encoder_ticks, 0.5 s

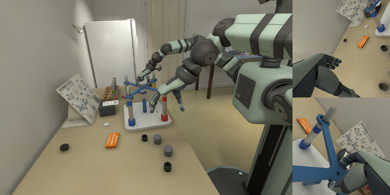R joints 132 29 43 78 39 -18 -50, 638 -212 222, 1 -2 -100, 96 29 1, 40, tips 12 13 104, 19 65 105, 6 66 105, -9 36 46. L joints 154 47 57 115 71 -11 -25, 473 235 294, 0 0 -100, -100 0 0, 81, tips 13 10 103, 18 -89 104, 3 -89 105, -11 -90 102. Torso joints 593. Base. Camera 467 666 521, 16 -90 -40, -99 -15 -5
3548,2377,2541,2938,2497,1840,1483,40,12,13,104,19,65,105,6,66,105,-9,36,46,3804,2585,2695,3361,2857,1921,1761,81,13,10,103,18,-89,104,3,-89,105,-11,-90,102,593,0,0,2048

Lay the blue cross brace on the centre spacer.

3542,2379,2540,2942,2492,1848,1484,25,15,34,100,18,54,104,5,55,102,-9,36,47,3805,2586,2695,3362,2857,1921,1761,81,13,10,103,18,-89,104,3,-89,105,-11,-90,102,594,0,0,2048
